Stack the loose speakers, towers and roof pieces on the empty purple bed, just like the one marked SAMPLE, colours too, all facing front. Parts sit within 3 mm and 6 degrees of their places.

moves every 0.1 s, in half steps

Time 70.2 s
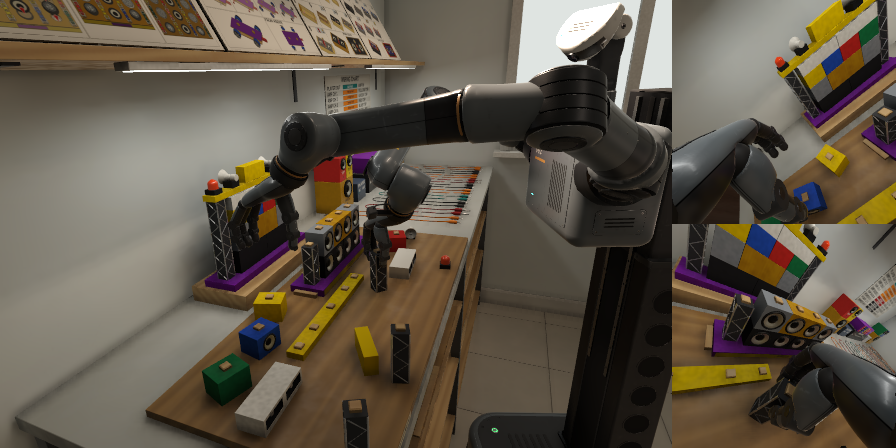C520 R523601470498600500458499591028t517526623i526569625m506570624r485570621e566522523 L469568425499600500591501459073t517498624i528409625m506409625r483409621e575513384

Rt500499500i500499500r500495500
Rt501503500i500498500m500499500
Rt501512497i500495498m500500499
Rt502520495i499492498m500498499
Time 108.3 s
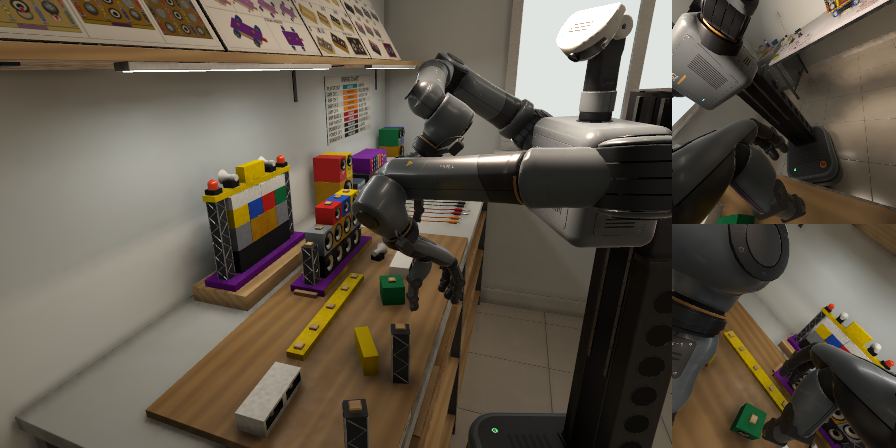C520 R532571453499600500400499506063t517507624i527586625m506587625r484587621e575502538 L543598417499600500406499466063t517493624i527414625m506414625r484413621e589531364

R491578517500486500500
R493592513500490500500
R496596507500494500500
R497588503500496500500
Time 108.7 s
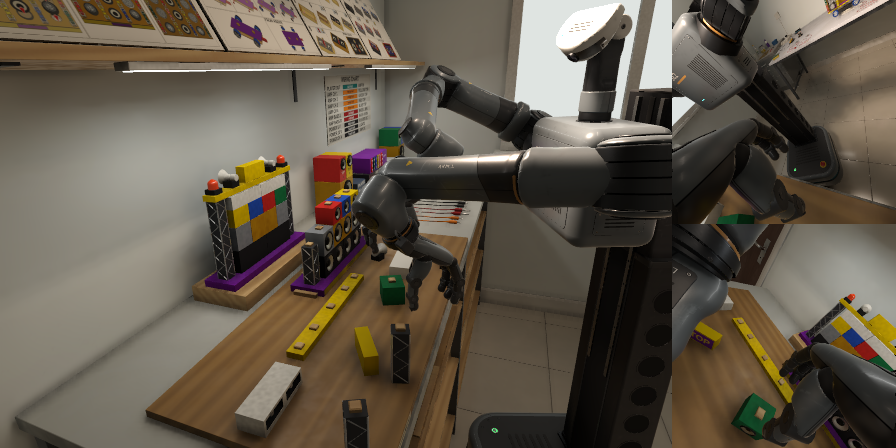C520 R530590456500600500400500498063t517507624i527586625m506587625r484587621e571510540 L543598417499600500406499466063t517493624i527414625m506414625r484413621e589531364

R501570501
R501548501
R501528501499500501500
R501516501
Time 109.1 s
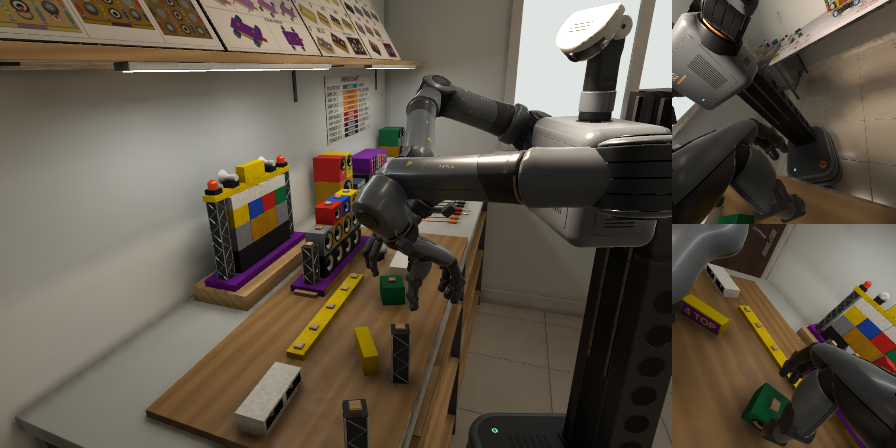C520 R530602456500600500400500497063t517507624i527586625m506587625r484587621e568515538 L543598417499600500406499466063t517493624i527414625m506414625r484413621e589531364

R500508500
R500504500
hold
hold
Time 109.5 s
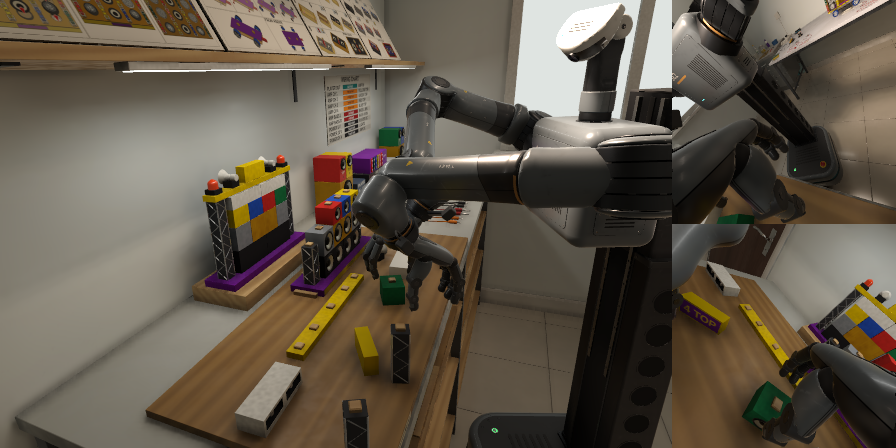C520 R530603456499600500400499497063t517507624i527586625m506587625r484587621e568516537 L543598417499600500406499466063t517493624i527414625m506414625r484413621e589531364

hold
R500512500
R499524499499502499500
R499534499
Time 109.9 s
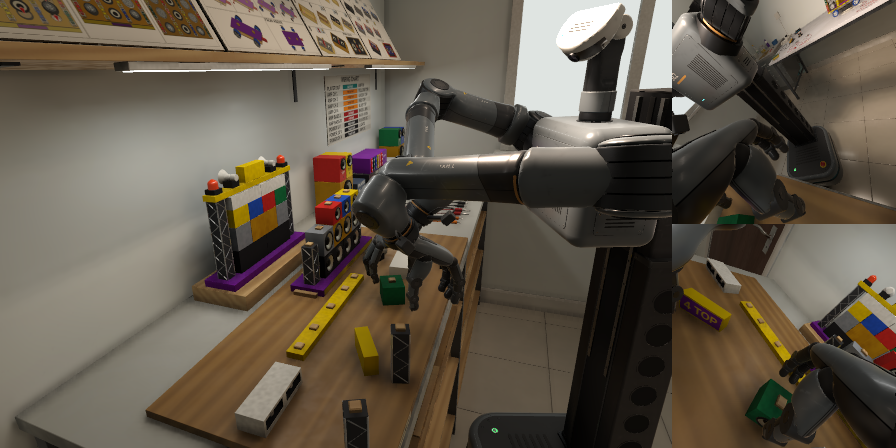C520 R530607456500600499400500498063t517507624i527586625m506587625r484587621e567517537 L543598417499600500406499466063t517493624i527414625m506414625r484413621e589531364

R499538501500502500500t500502500i500498500m500497500r500497500
R500534500t500504500i500495500m500495500r500495500
R500526500m500495500
R501514501t500504500i500495500m500495500r500495500
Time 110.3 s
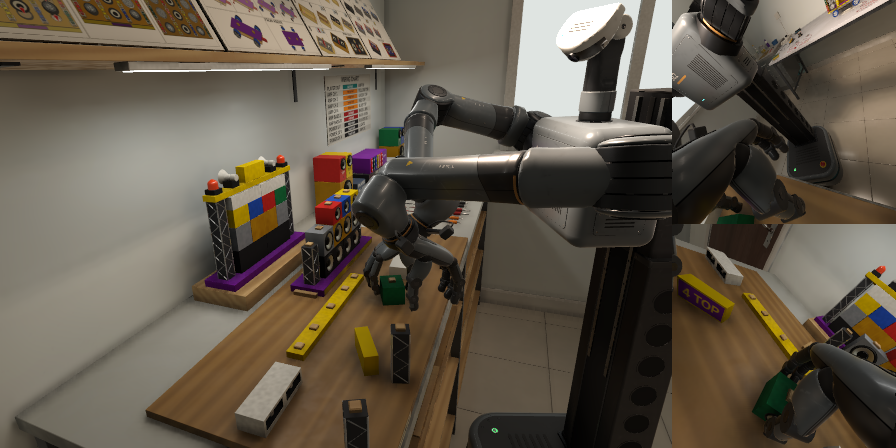C520 R530614456500600500400500498056t517510624i527582625m506582625r484582621e566521535 L543598417499600500406499466063t517493624i527414625m506414625r484413621e589531364

Rt500503500i500495500m500495500r500495500
R500500500t500503500i500495500m500495500r500495500
Rt500503500i500495500m500495500r500495500
Rt500504500i500495500m500495500r500495500
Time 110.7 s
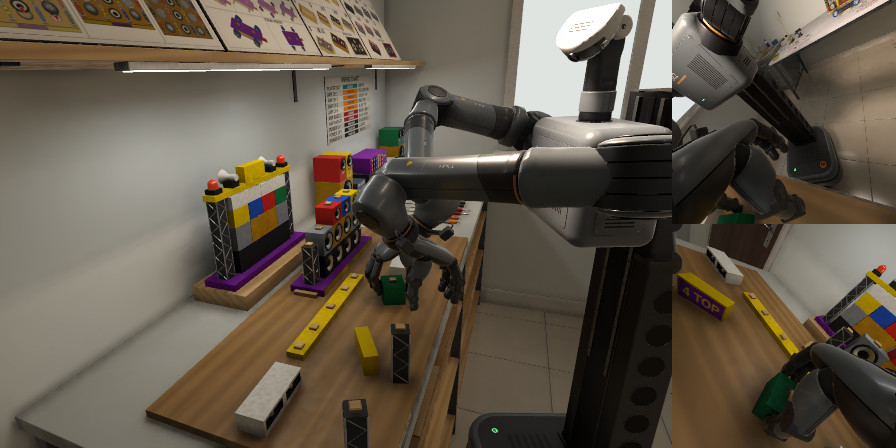C520 R530614456500600499400500498048t517512624i526577625m506577625r485577621e566521534 L543598417499600500406499466063t517493624i527414625m506414625r484413621e589531364

Rt500499500i500498500m500499500r500495500
Rt500507499i500497499m500499499r500499500
Rt501515498i500494499m500497499r500499500
Rt501521497i499491499m500495499r500498500
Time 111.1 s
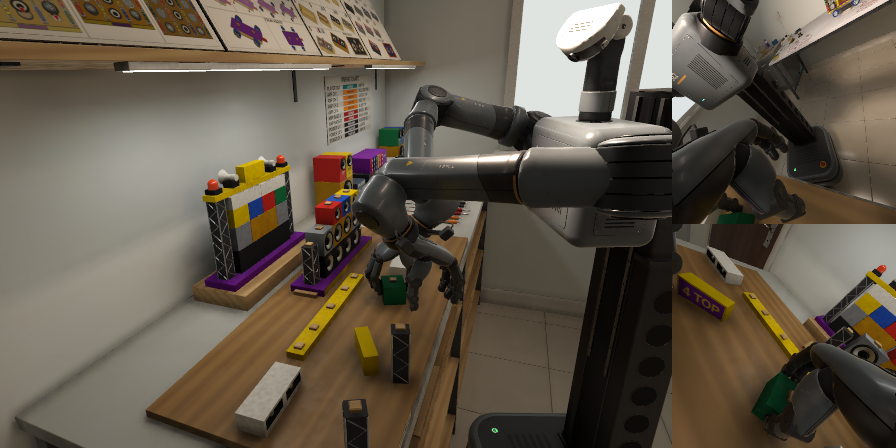C520 R530614456500600499400500498046t517513624i526576625m506576625r485575621e566521534 L543598417499600500406499466063t517493624i527414625m506414625r484413621e589531364

R500496500i499491499m500495499 L500496500
R500482500t501520497i499488498m500492498 L499482499
R499462501 L496466498500496500500
R496436504500502500500 L486456494500484500500
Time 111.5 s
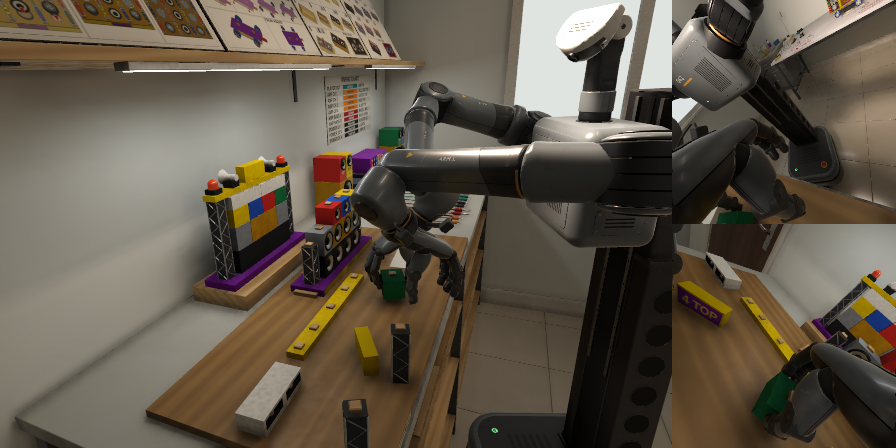C520 R530610456500600499400500498045t517514624i526575625m506575625r485575621e567519536 L543595416499600500406499465063t517493624i527414625m506414625r484413621e589530364

R487414510500504500500r500497499 L472456485500472500500
R471404519500508500500 L454476475500456500500
R453406528500512500500 L440498469500442500500
R434420541501518499500e515474522 L432510466500434500500
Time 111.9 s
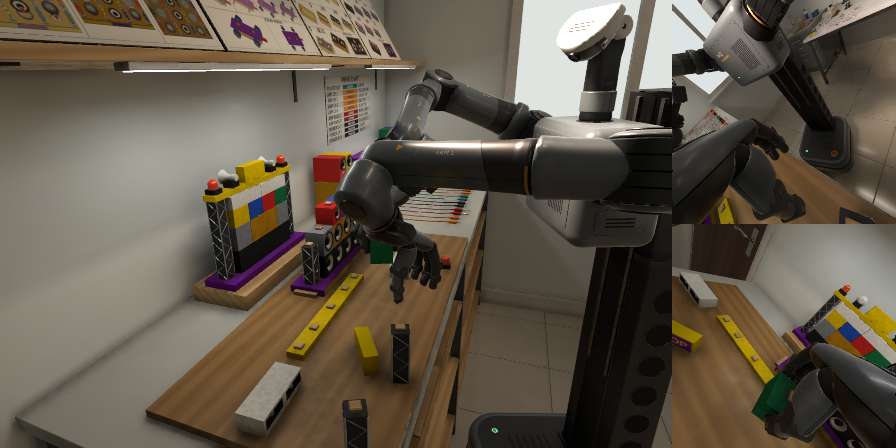C520 R522588461499600499400499506045t517514624i526575625m506575624r485575621e570511542 L532589410499600500427499432063t517493624i527414625m506414625r484413621e590529363

R419434549501522499500 L427514464500432500500
R412446556500524500500 L427516464500432500500
R409454558500526500500 L430514464501432501500e500502500
R408458560500526500500 L429512463500432503500e499498501
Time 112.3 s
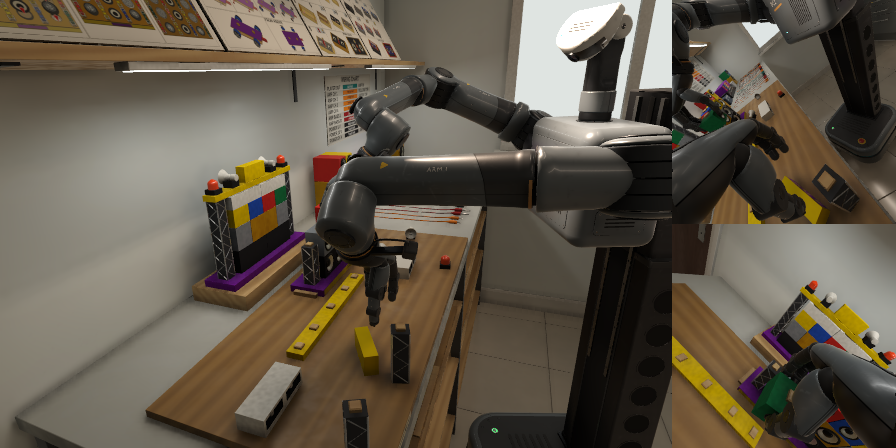C520 R502576474500600500403500525045t517514624i526575625m506575624r485575621e571510544 L516592402500600500471500404063t517493624i527414625m506414625r484413621e589531364

R412460556500524500500 L429512463500432503500
R428470546501520501500 L430516464499430501500
R445482533500514503500 L429516463500430500500
R468502519500510503500 L429514463500432503500
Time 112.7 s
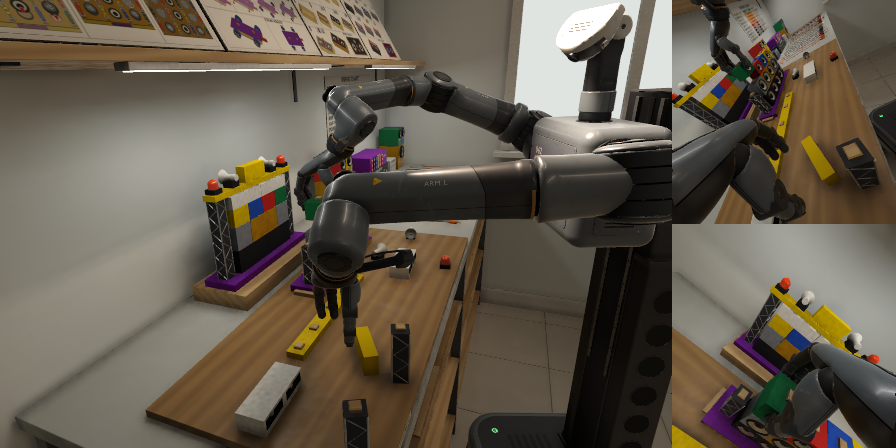C520 R487570483500600500408500538045t517514624i526575625m506575624r485575621e570512542 L500595394500600500523500403063t517493624i527414625m506414625r484413621e588532364

R487520510 L429512466500432503500e491498505
R496524504 L429512466499432501500
R499516501 L429512466499432501500
R500508500 L429514466499432501500
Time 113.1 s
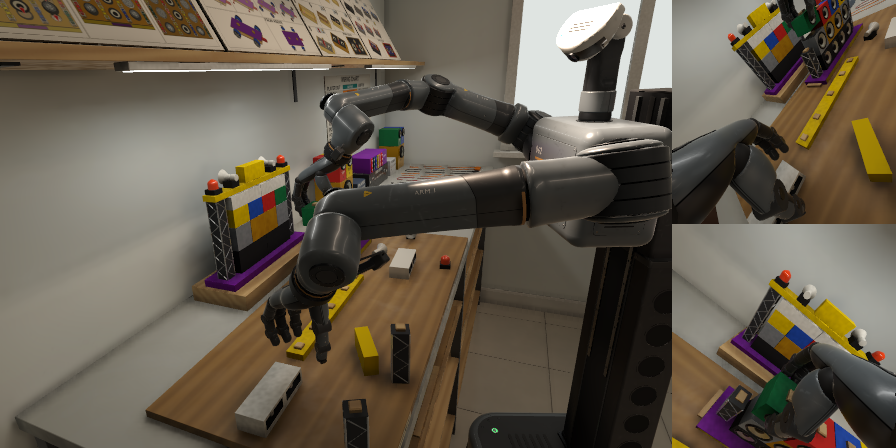C520 R486575484499600500408499539045t517514624i526575625m506575624r485575621e569514541 L484598386501600500569500428063t517493624i527414625m506414625r484413621e585532366

R501504499 L432514466500434503500
L440512472498442504500
L452514479497454503500e478494521
L471522486499472501500
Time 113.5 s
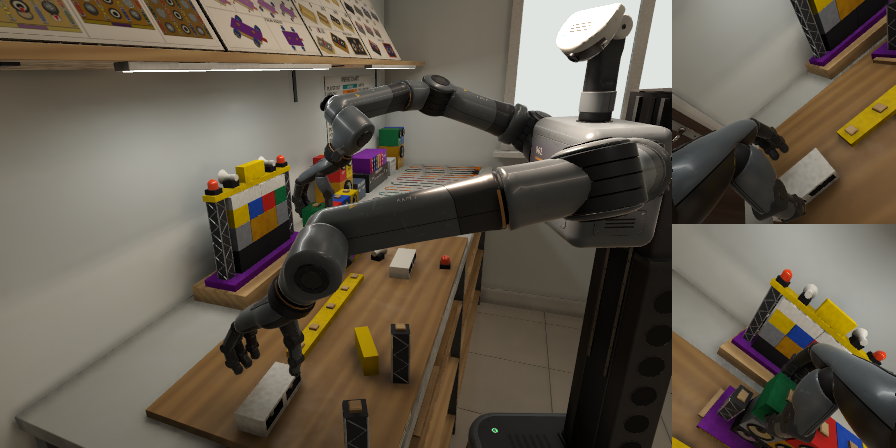C520 R486575483499600500408499539045t517514624i526575625m506575624r485575621e569515541 L472601380500600501592500460063t517493624i527414625m506414625r484413621e580533370

L486530494499486501500
R500498500 L496528498
L500518500
L501508501
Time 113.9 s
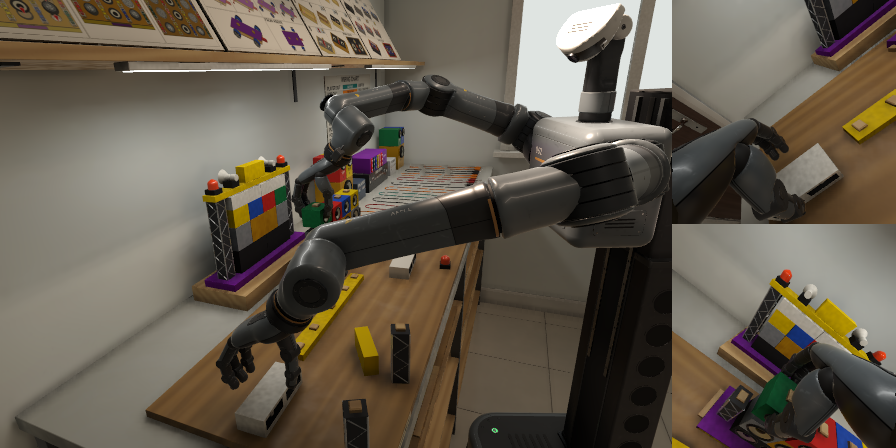C520 R486575483499600500408499539045t517514624i526575625m506575624r485575621e569515541 L471607379500600500593500464063t517493624i527414625m506414625r484413621e578535372

L501504501
hold
hold
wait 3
L500498503
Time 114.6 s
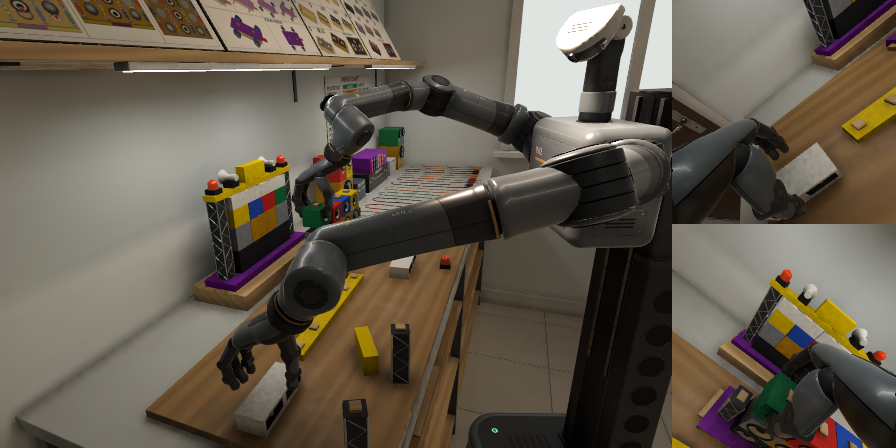C520 R486575483499600500408499539045t517514624i526575625m506575624r485575621e569515541 L471607379499600500593500463063t517493624i527414625m506414625r484413621e578535372

R501500501
hold
hold
hold
R503500506 L500510500
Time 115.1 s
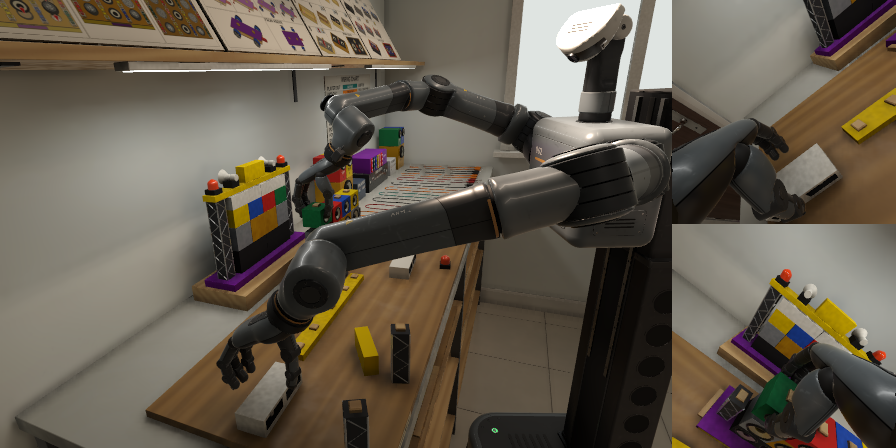C520 R486575484499600500408499539045t517514624i526575625m506575624r485575621e569515541 L471607380499600500593500463063t517493624i527414625m506414625r484413621e578535372

R504502510500498500500 L501520499
R504504510 L501526499
R503506509500498500500 L500528500t500498500i500503500m500503500r500503500
R501510504 L500526500t500496500i500505500m500505500r500505500
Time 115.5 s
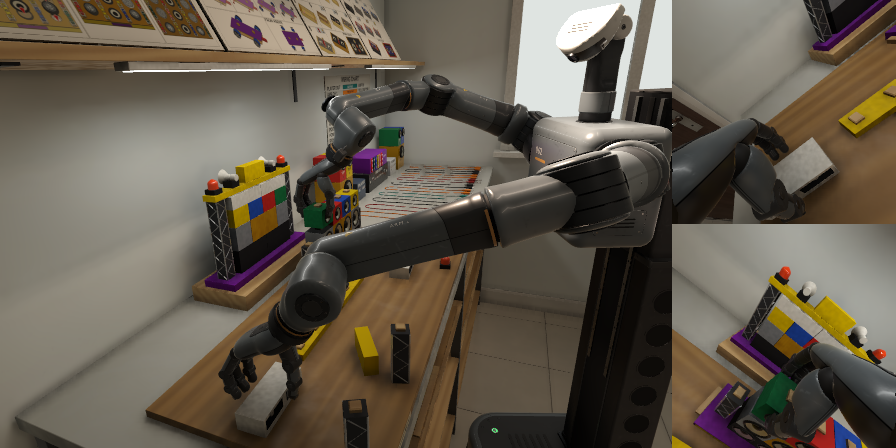C520 R487576485499600500408499538045t517514624i526575625m506575624r485575621e569515544 L471611379500600500593500463063t517493624i527414625m506414625r484413621e577537372

R500512503 L500522500t500496500m500505500
R500514500 Lt500496500i500505500m500505500r500505500
R500512500 Lt500496500i500505500m500505500r500505500
Lt500496500i500505500m500505500r500505500
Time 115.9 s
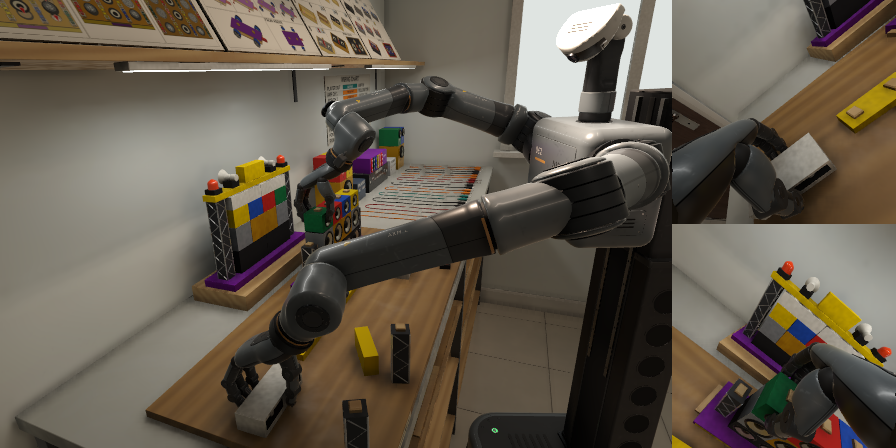C520 R487579486499600500407499538045t517514624i526575625m506575624r485575621e569516544 L471615379500600500593500463051t517488624i527421625m506421625r484420621e577539372

L501500501t500496500i500505500m500505500r500505500
Lt500501500i500505500m500505500r500505500
Lt500497500i500501500m500501500r501506500
R500500500t500520497m500494499 Lt501489499i500504499m500502499r500501500
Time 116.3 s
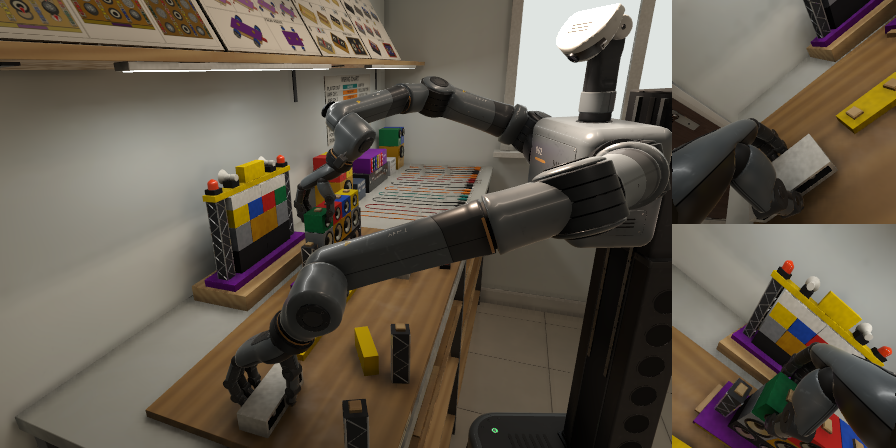C520 R487579486499600500407499538045t517514624i526575625m506575624r485575621e569516544 L471615380499600500593500463048t517489624i526425625m506425625r485426621e577539372

Lt501480498i500507499m500502499r500501500
Rt500515498i500492499m500495499r500498500 Lt501479497i499508499m500504499r500502499
Rt500505500i500497500m500498500r500499500 Lt501479496i499511498m500507498
R501498501t501499500i500501500m500501500r500501500 L500496500t501480497
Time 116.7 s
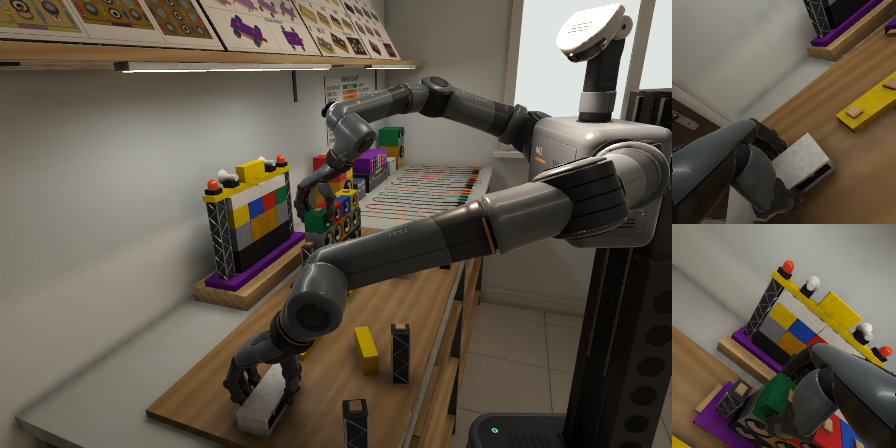C520 R487579486499600500407499538046t516513624i526575625m506575625r485576621e569516544 L471615380499600500593500463045t517485624i526424625m506424625r485424621e577539372

Rt501499500i500501500 L500484500i499512498
Rt501499500i500502500m500502500r500502500 L501464504m500507499
R501498499t500498500i500502500m500502500r500503500 L502438514e510464496
R501496499t500495500i501507500m500507500r499507500 L505420528e516452496
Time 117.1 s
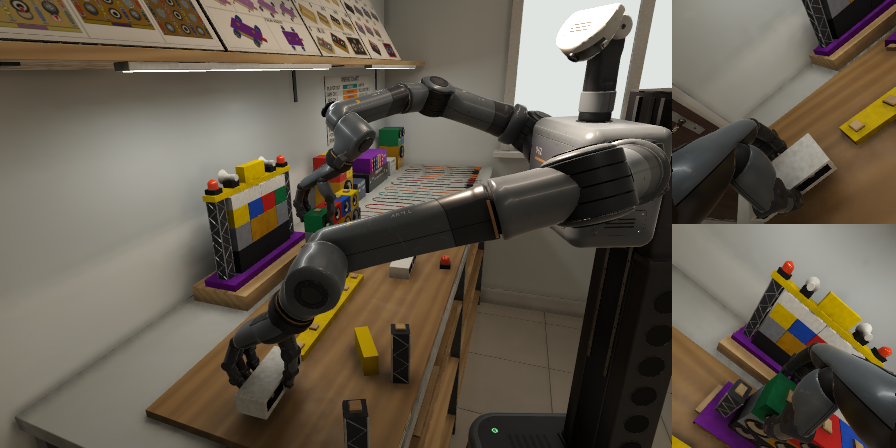C520 R487579485499600500407499538051t517511624i526578625m506578625r485578621e569515544 L471605382499600500593501463045t517486624i526425625m506425625r485425621e578535371

R501484501t500493500i501509500m500509500r499509500 L510416554e517452495
R504468504t500497500 L515424577e518456496
R515446513 L516436595e516458502
R528434523 L518450607e505464509
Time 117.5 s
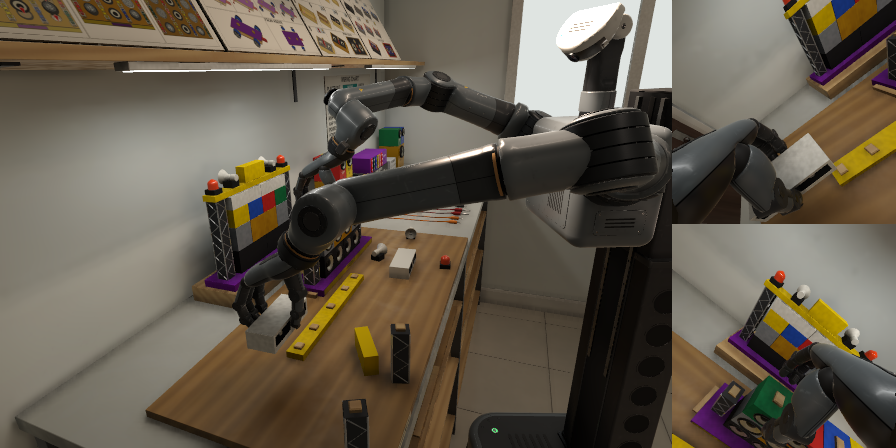C520 R489570487499600500407499538063t517506624i527586625m506586625r484586621e571512545 L474590399499600500593501463045t517486624i526425625m506425625r485425621e582525371

R550444541 L521456612500502500500e500466514
R569468558499498499500 L520456614
R582492571 L520456614
R590508577 L520458614
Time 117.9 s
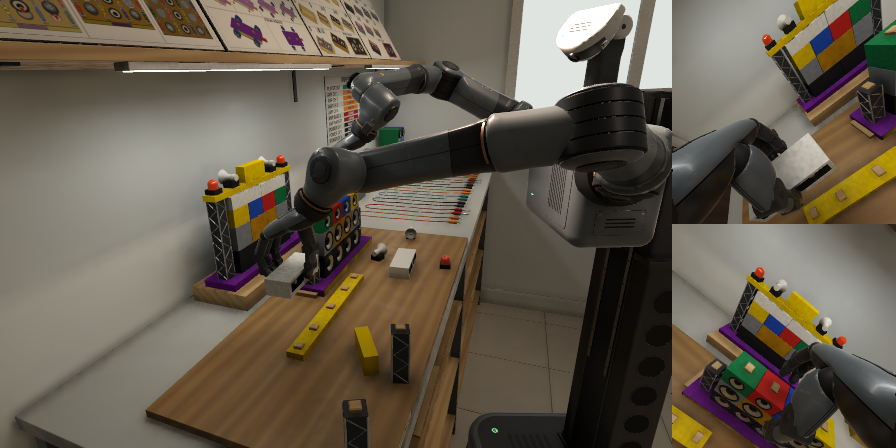C520 R504565501498600499407499537063t517507624i527586625m506586625r484586621e580506562 L479581424499600500593501463045t517486624i526425625m506425625r485425621e581518375

R591516579501500499500e568488587 L518458612500502500500e482474531
R593518577 L520458611e481472538
R593516577 L520458611e479474542
R593518577 L520458611e478476546
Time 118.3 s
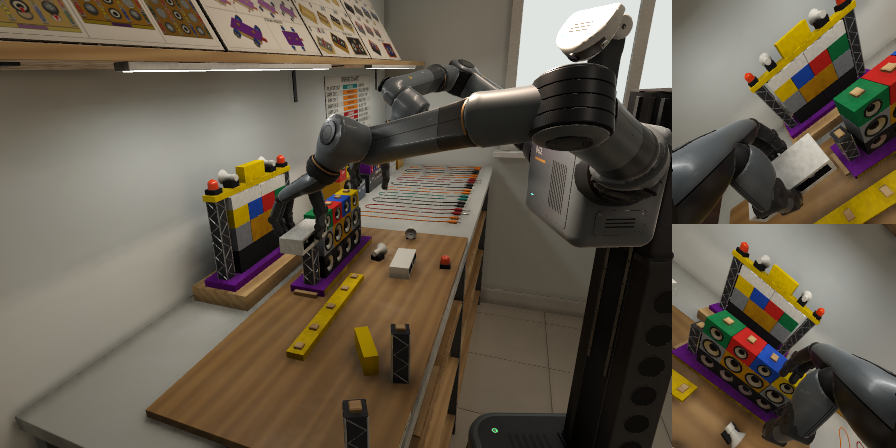C520 R522568516498600499407498537063t517507624i527586625m506586625r484586621e597505581 L482573446499600500593501462045t517486624i526425625m506425625r485425621e576512383

R593518577500498497500 L520456614501502501500e477476552
R591518576 L518458612e477476557
R587518572 L520458611
R579522566 L520456611
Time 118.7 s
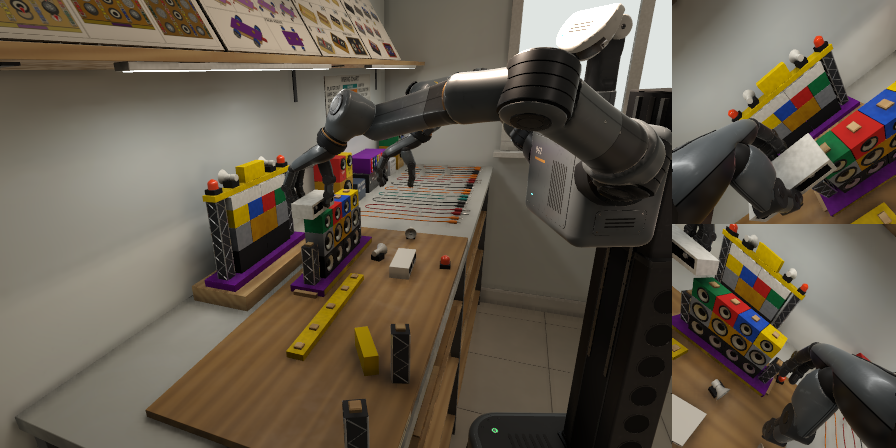C520 R542571532498600499407499536063t517507624i527586625m506586625r484586621e620512596 L486563471499600500592501461045t517486624i526425625m506425625r485425621e571507395

R558540550 L517462602500502500500
R537554531 L515468594e486484566
R517552515 L511492572e490490553
R503540503501500499500 L507516548e491500537
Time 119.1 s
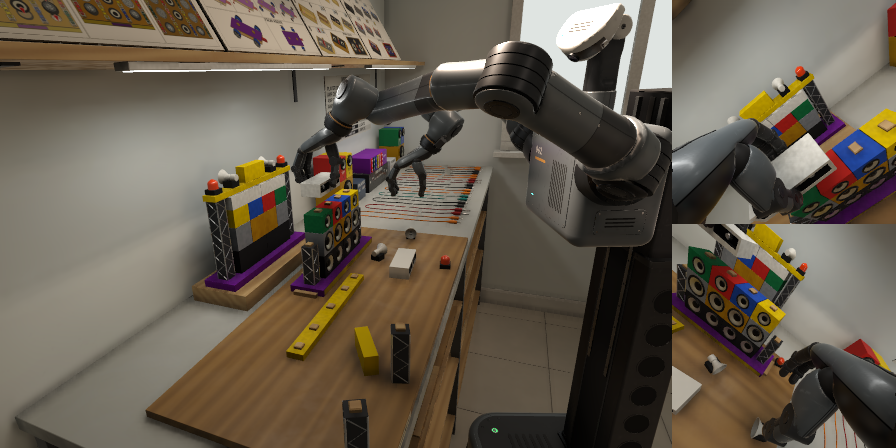C520 R551582541499600499407499536063t517507624i527586625m506586625r484586621e632518600 L490558493499600500592501461045t517486624i526425625m506425625r485425621e568505409

R499522499 L504532524
R500506497 L501536507
L501528501
L501516501
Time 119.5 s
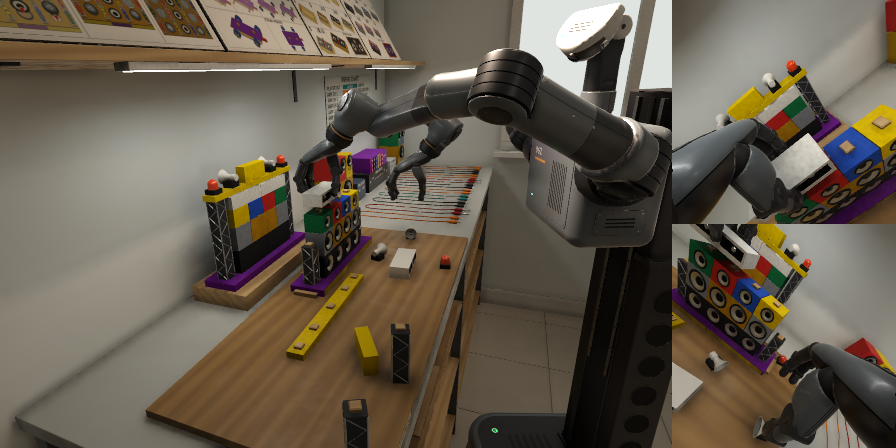C520 R551584540499600500407500536063t517507624i527586625m506586625r484586621e631518600 L490564495499600500592501461045t517486624i526425625m506425625r485425621e566507412

L501508501
L501504499
Lt500480496i499510498r500502500
hold
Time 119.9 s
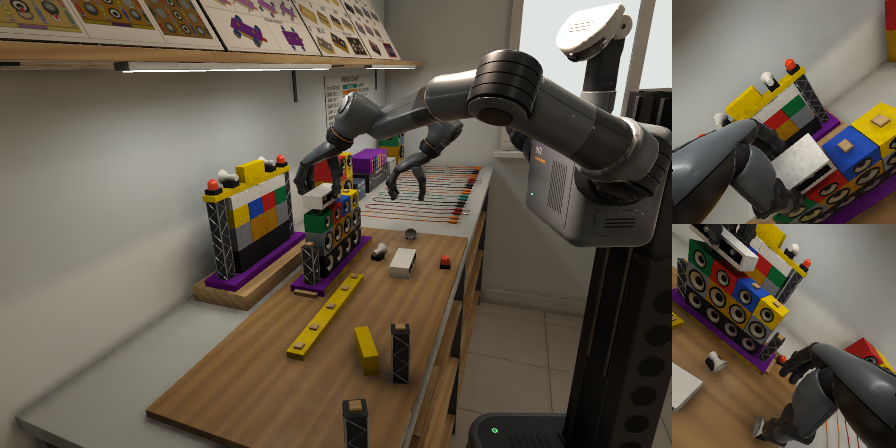C520 R551584540499600500407500536063t517507624i527586625m506586625r484586621e631518600 L491565495499600500592501461045t516486624i526425625m506425625r485425621e566507411

hold
hold
L499502501501502499500
L497504500
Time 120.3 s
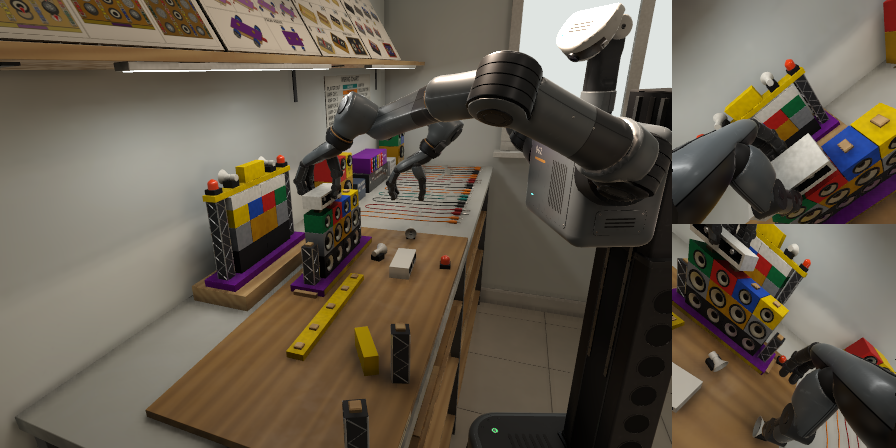C520 R551584540499600500407500536063t517507624i527586625m506586625r484586621e631518600 L490566495499600501592501460045t516486623i526425625m506424625r485424621e566507411

L499506499500502497500
L499506499
L500508500500502500500
L500512500
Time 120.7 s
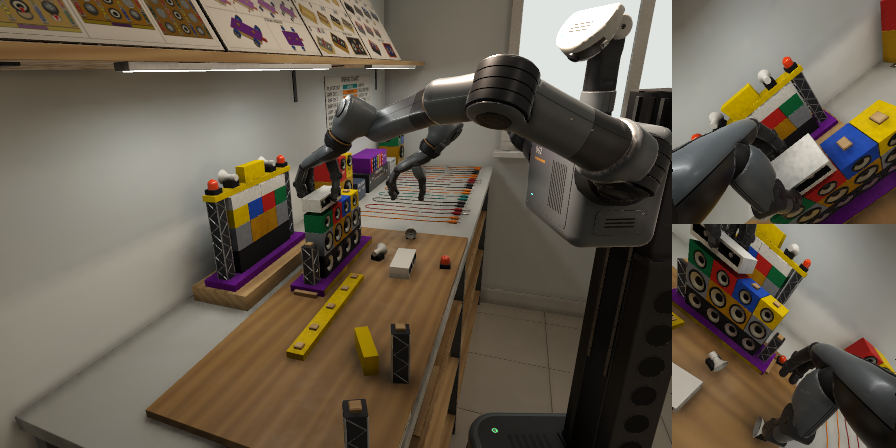C520 R551584540499600500407500536063t517507624i527586625m506586625r484586621e631518600 L490567495500600501591500459045t516486623i526425625m506424625r485424621e565508411

L500514500
L501512499
hold
L499506499t502480497
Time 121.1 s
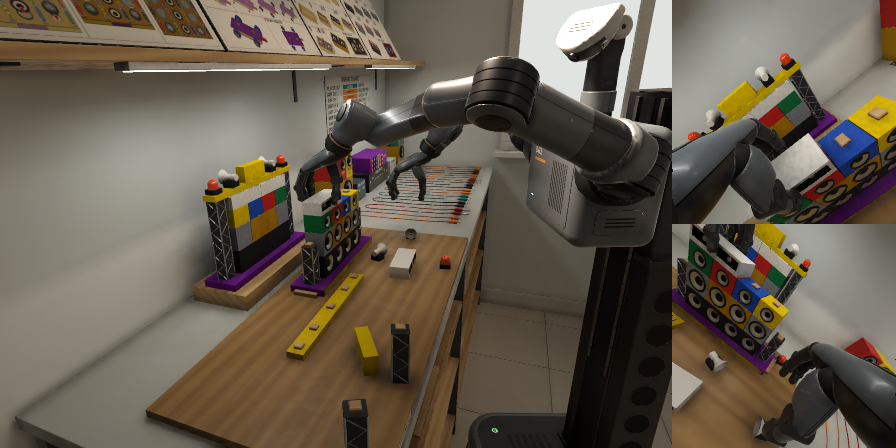C520 R551584540499600500407500536063t517507624i527586625m506586625r484586621e631518600 L490569495500600501591500459045t516486623i526425625m506424625r485424621e565509411

hold
hold
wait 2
L500502500
hold
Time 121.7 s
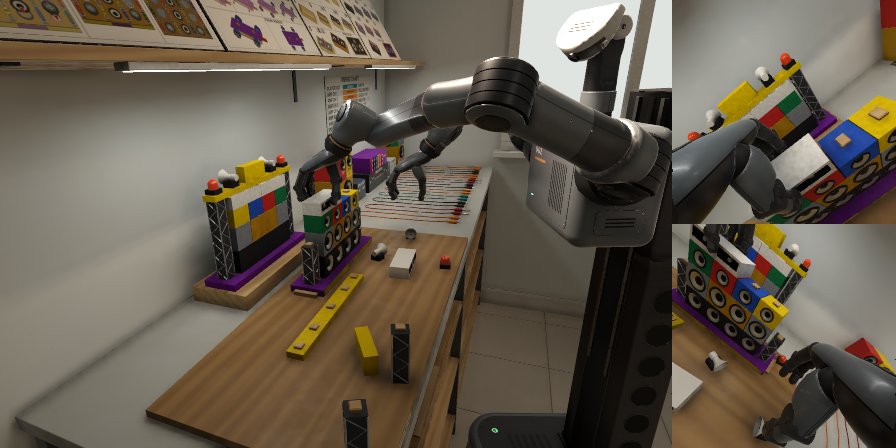C520 R551584540499600500407500536063t517507624i527586625m506586625r484586621e631518600 L490569495500600501591500459045t516486623i526425625m506425625r485424621e565509411

hold
Lt501490499i500505499m500503499r500501500
L500500497t500501500i500501500m500501500r500500501
Li500499500m500499500r500499500
L500500500t500501500i500498500m500498500r500498500
Lt500501500i500498500m500497500r500497499
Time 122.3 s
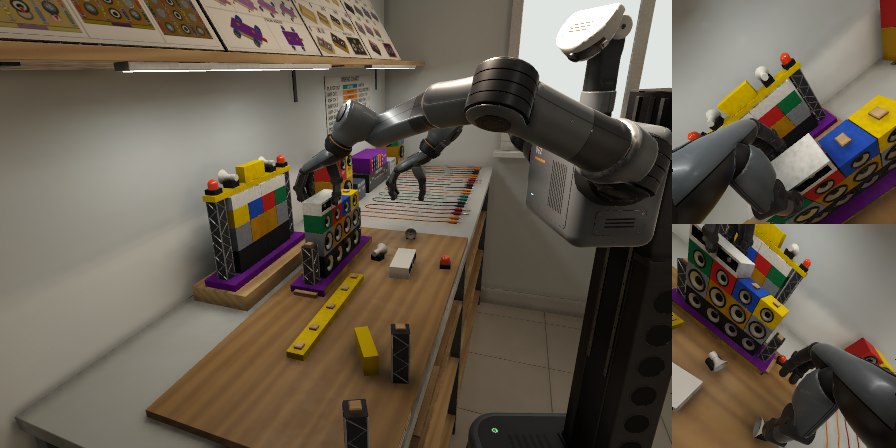C520 R551584540499600500407500536063t517507624i527586625m506586625r484586621e631518600 L490570495500600501591500459049t516488623i526423625m506423625r485423621e565509411

L500496500t500502500i500497500m500497500r500497500
L500482497t500508500i501492500m500491500r499491500
L500466494t500506500i501492500
L506448480500498500500t500503500e516476488
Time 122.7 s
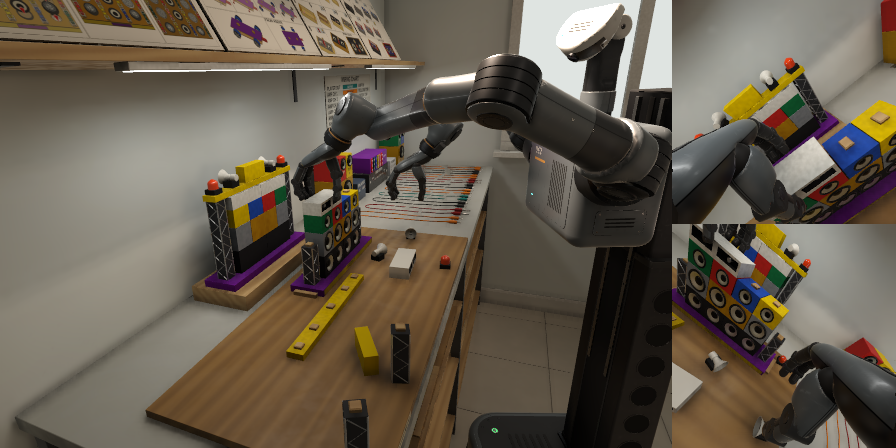C520 R551584540500600500407500536063t517507624i527586625m506586625r484586621e631518600 L490565494500600501591500459063t516494624i527415625m506414625r484414621e566508410

L514438462500496500500t500494500i500504500m500505500r500504500e525468471
L524456436500494500500m500505500r500505500e533474444
L532484409500492500500t500494500m500505500e537486423
L535512392499490499500t500495500i500505500m500505500r500505500e545498411
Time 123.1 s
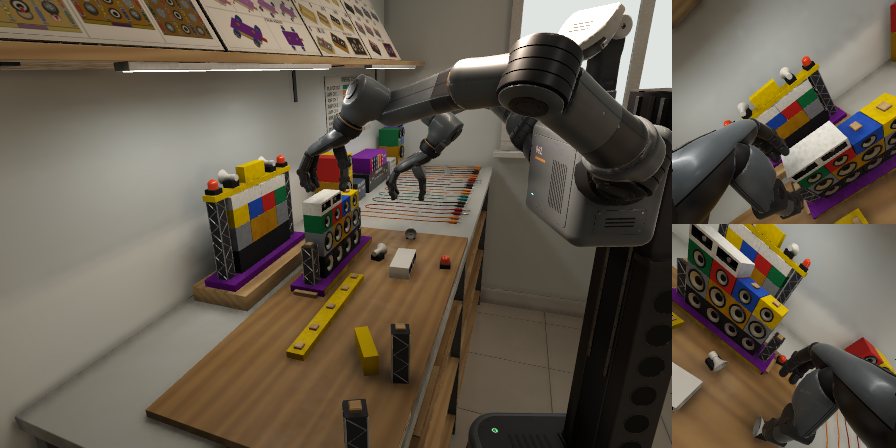C520 R551584540499600500407500536063t517507624i527586625m506586625r484586621e631518600 L496557478500600501593501464052t516488624i527420625m506419625r484419621e573503399

L537528385499488499500t500496500r500505500e551506408
L537536385500488500500t500496500e556514411
L538536386499490499500e562520414
L540534385499490499500t501492499i500505499m500503499e567524420
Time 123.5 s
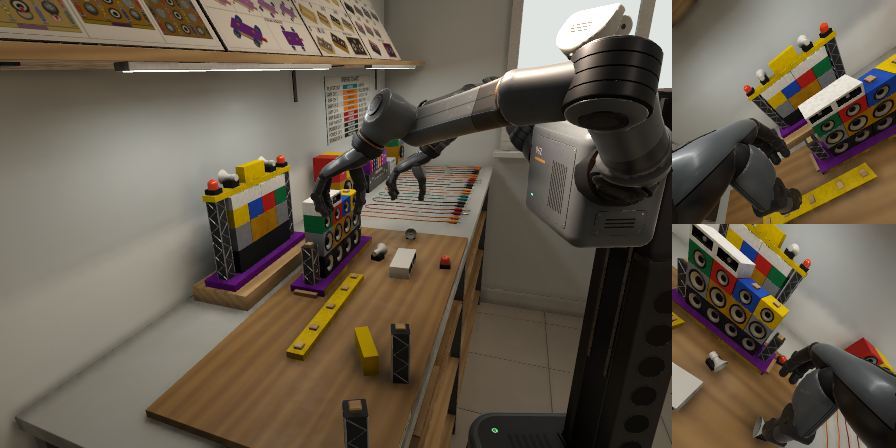C520 R551584540499600500407500536063t517507624i527586625m506586625r484586621e631518600 L504565453499600501596501472044t517484624i526423625m506423625r485423621e585506379

L540534385499488499500t500499500i500501500m500501500
L540536385499488499500
L538536384499488499500m500499500
L538536384499488499500
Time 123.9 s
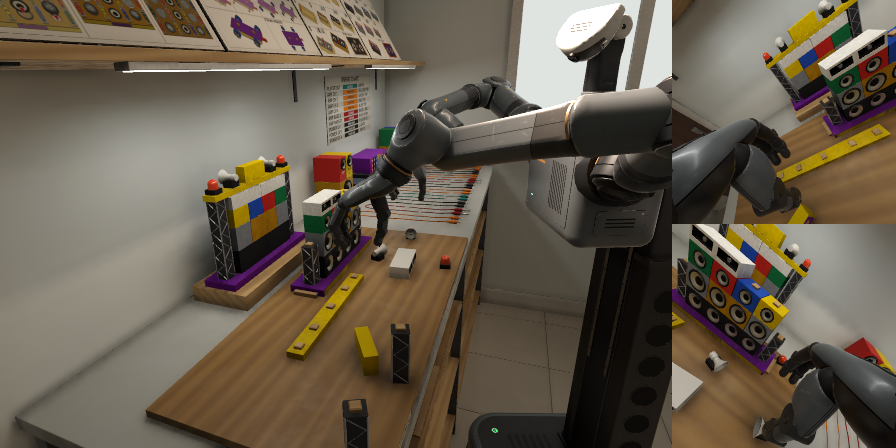C520 R551584540499600500407500536063t517507624i527586625m506586625r484586621e631518600 L513573427499600501598501481042t517483624i526424625m506424625r485423621e602514363

L538534386499490499500
L540534388500490500500
L538534389500488500500
L532530400499490499500
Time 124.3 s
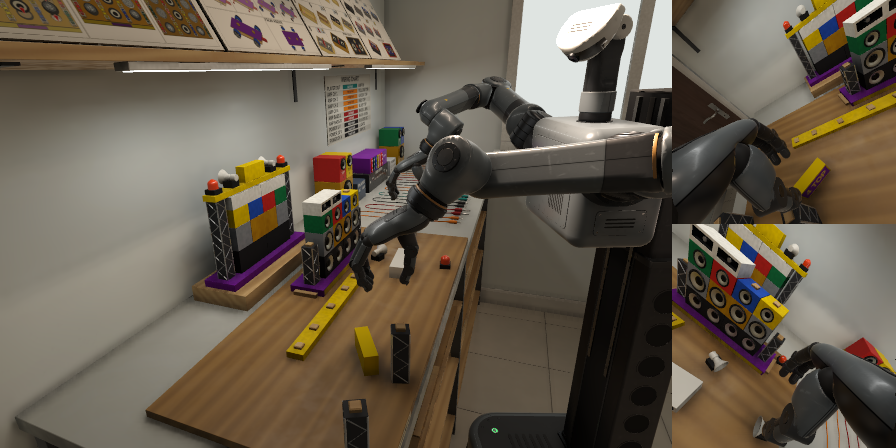C520 R551584540499600500407500536063t517507624i527586625m506586625r484586621e631518600 L521580402499600501599501489043t517483624i526424625m506424624r485423621e622523354

L526528420499492499500
L517532451
L508536476
L503530492
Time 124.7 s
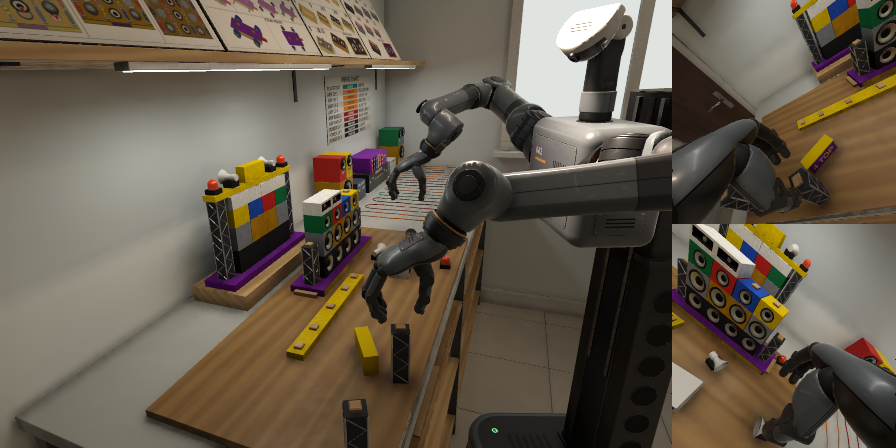C520 R551584540499600500407500536063t517507624i527586625m506586625r484586621e631518600 L525587392499600501600501492043t517483624i526424625m506424624r485423621e631526353

L500518500
L500508500
L500504500
hold
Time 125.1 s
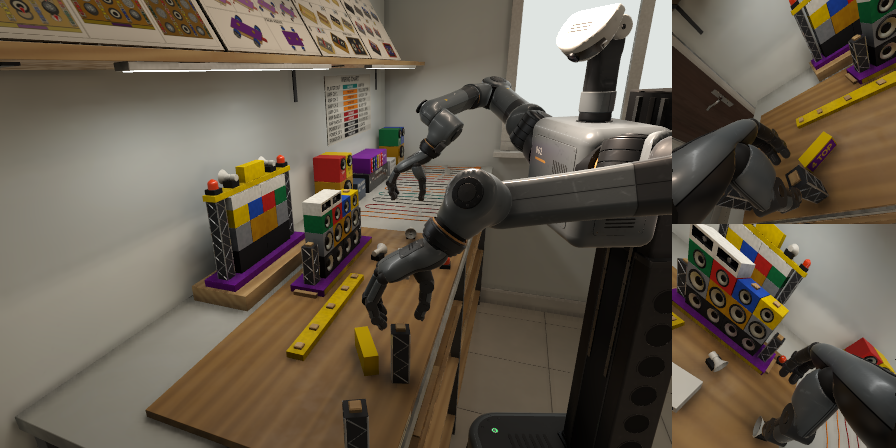C520 R551584540499600500407500536063t517507624i527586625m506586625r484586621e631518600 L525589393500600500600500492043t517483624i526424625m506424624r485423621e631526353

hold
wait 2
L500512500
L500528500
L500538500499498501500
